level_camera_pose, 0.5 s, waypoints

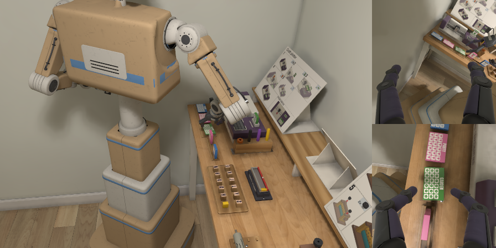R 133 940 1311, -11 85 51, 98 0 21, 65, tips 0 -41 146, 0 40 147. L -281 826 1425, 84 46 28, 48 -41 -78, 126, tips 0 75 146, 0 -74 147. Base. Camera 1805, 0 58 81, 100 -1 0
R533735578489585551598500521065t500500500i500500500 L430707606584546528548459422126t500500500i500500500 B500500500

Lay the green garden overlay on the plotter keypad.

R532746584489585551598500522065i500501500
